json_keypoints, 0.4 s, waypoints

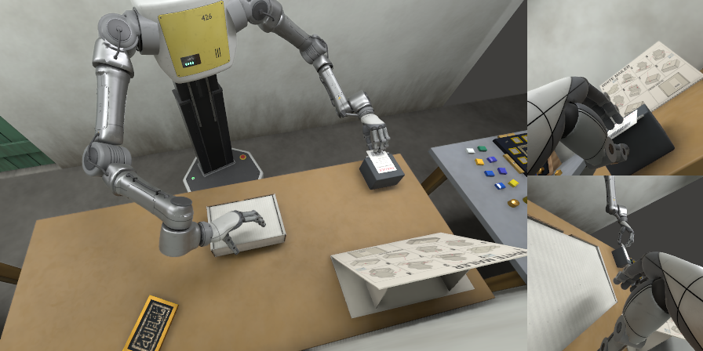R 723 -134 114, 37 39 -84, -33 90 27, 99, tips 9 -7 134, 25 108 136, 7 108 135, -11 109 131. L 636 494 79, 70 -21 -68, -65 20 -73, 30, tips 15 -27 134, 25 -74 135, 7 -74 136, -11 -75 131. Base. Camera 994 -220 877, -48 27 -83, 48 88 0
{"right": {"points": [679.1, -180.6, 215.6, 742.7, -187.4, 98.0, 703.5, -80.2, 130.5], "thumb": [9.2, -6.6, 134.0], "index": [24.6, 108.2, 135.9], "middle": [6.8, 108.4, 135.4], "ring": [-11.4, 109.3, 131.3]}, "left": {"points": [551.2, 519.5, 160.0, 619.3, 499.4, 60.0, 652.0, 489.4, 97.0], "thumb": [14.7, -27.3, 134.3], "index": [25.0, -73.7, 135.4], "middle": [6.6, -74.2, 135.5], "ring": [-11.3, -74.6, 131.3]}, "base": [0.0, 0.0, 0.000]}

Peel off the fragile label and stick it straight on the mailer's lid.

{"right": {"points": [678.5, -181.1, 215.9, 742.1, -187.6, 98.3, 702.9, -80.5, 131.0], "thumb": [9.3, -6.6, 134.0], "index": [24.9, 107.9, 136.0], "middle": [6.7, 108.6, 135.4], "ring": [-11.3, 109.4, 131.2]}, "left": {"points": [560.0, 517.0, 159.7, 627.9, 497.2, 59.5, 660.7, 487.2, 96.4], "thumb": [14.5, -26.8, 134.3]}, "base": [0.1, 0.1, 0.000]}
